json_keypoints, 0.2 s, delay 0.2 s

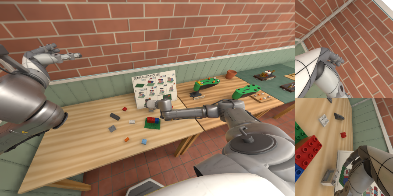R 646 -267 67, 48 -31 -82, 58 82 3, 47, tips 11 7 134, 17 95 136, 7 47 80, -11 44 71. L 590 114 599, 70 -71 2, -71 -70 -1, 104, tips 9 10 133, 25 -112 135, 6 -113 135, -11 -113 131. Camera 132 -30 724, 67 -26 -69, -36 -93 0
{"right": {"points": [588.6, -230.0, 165.1, 626.6, -294.7, 65.6, 665.5, -239.6, 67.5], "thumb": [11.5, 7.3, 134.0], "index": [16.6, 94.8, 135.6], "middle": [6.7, 47.0, 79.9], "ring": [-10.6, 43.6, 71.1]}, "left": {"points": [505.4, 199.8, 596.9, 545.4, 70.9, 598.8, 633.6, 157.6, 600.0], "thumb": [8.8, 9.9, 133.1], "index": [24.9, -112.5, 134.8], "middle": [6.5, -112.5, 135.3], "ring": [-11.4, -113.2, 131.3]}}

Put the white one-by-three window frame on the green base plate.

{"right": {"points": [589.4, -228.4, 147.3, 628.8, -290.8, 47.7, 664.7, -240.1, 49.5], "thumb": [12.5, 10.3, 134.0], "index": [16.6, 90.8, 135.6], "middle": [6.6, 46.9, 79.7], "ring": [-10.6, 43.7, 71.0]}, "left": {"points": [505.6, 199.6, 596.7, 545.7, 70.7, 598.6, 633.8, 157.4, 599.9]}}
